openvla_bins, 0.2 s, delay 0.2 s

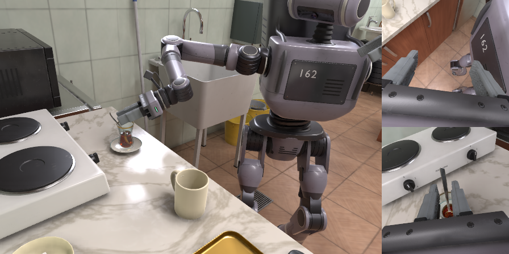R -215 -30 867, -90 43 -8, -30 -47 83, 24. L 513 -213 803, -77 49 41, 26 -36 90, 94. Camera 503, 7 -88 -46

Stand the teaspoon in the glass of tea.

151 118 130 128 128 128 174 128 128 128 128 128 128 255
